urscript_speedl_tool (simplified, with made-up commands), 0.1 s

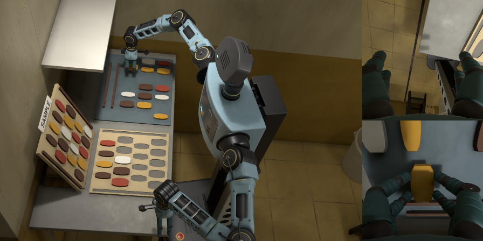R -92 1574 1480, 0 100 0, -2 0 -100, 33, tips 19 -25 130, 19 24 131, -19 24 131, -19 -25 131. L 88 1457 588, 0 100 0, -20 0 98, 112, tips 19 66 131, 19 -66 131, -19 -66 131, -19 66 131. Base. Camera 1628, 9 81 58, 99 -11 0

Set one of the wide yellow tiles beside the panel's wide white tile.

right: speedl(in_tool([0.008, 0.226, -0.004, 0.00, 0.00, 0.00]), a=5)
right: rq_move(214)
right: set_thumb([0.000, 0.000, 0.000])
right: set_index([0.000, 0.000, 0.000])
right: set_middle([0.000, 0.000, 0.000])
right: set_ring([0.000, 0.000, 0.000])
left: speedl(in_tool([0.000, 0.000, 0.000, 0.00, 0.00, 0.00]), a=5)
left: rq_move(0)
left: set_thumb([0.000, 0.000, 0.000])
left: set_index([0.000, 0.000, 0.000])
left: set_middle([0.000, 0.000, 0.000])
left: set_ring([0.000, 0.000, 0.000])
set_base([0.000, 0.000, 0.00])
